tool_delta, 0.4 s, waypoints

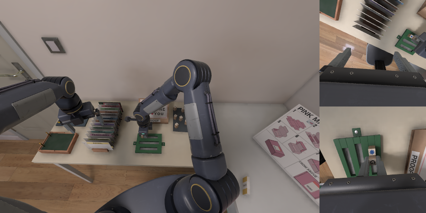R -85 723 394, 0 100 0, 3 0 100, 16. L -314 501 311, 0 100 0, 94 0 34, 110. Base. Camera 776, 0 76 65, 100 0 0

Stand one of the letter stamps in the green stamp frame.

R498500500500500500484 L500500500500500500500 B500500500
